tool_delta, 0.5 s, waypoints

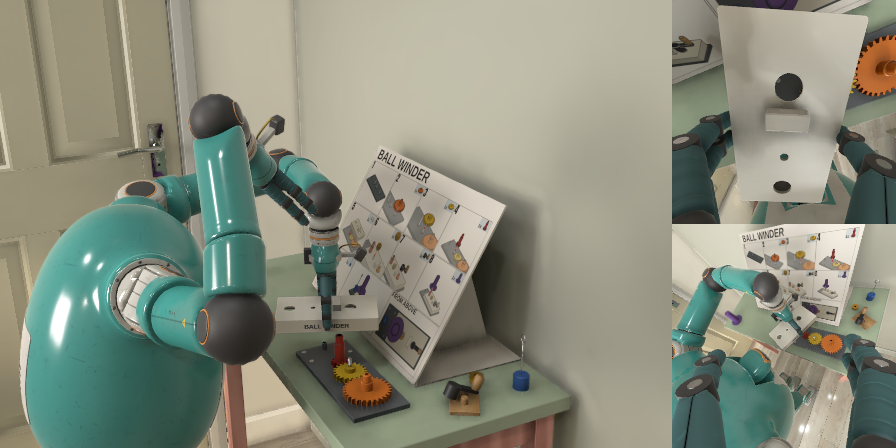R -115 385 1258, 25 67 70, 75 32 -57, 126, tips 0 -75 146, 12 74 147, -12 74 147. L -38 706 1485, 0 100 0, 0 0 -100, 103, tips 0 62 146, 12 -58 146, -12 -58 147. Base. Camera 1722, -1 33 94, 100 3 0

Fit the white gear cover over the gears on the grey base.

R500500500 L529560494500501568485t500481501i500517501m500516501 B500500500
